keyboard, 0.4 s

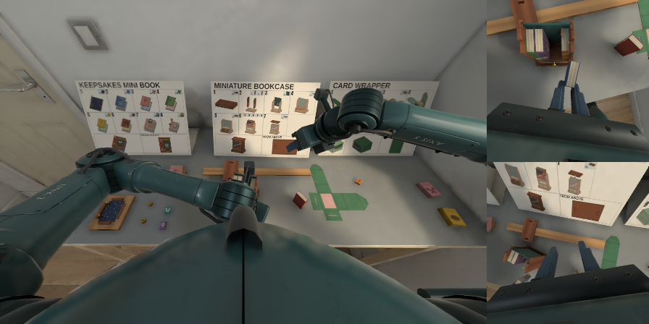R 163 342 354, -21 86 47, 92 1 39, 40. L 13 439 198, 13 92 37, 90 5 -44, 13. Base. Head 0 50. Camera 541, 0 76 65, 100 0 0

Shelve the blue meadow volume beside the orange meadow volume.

R> d36 f29 s26 k2 e6 l1 L> a15 f11 w9 i2 q12 l3 x5
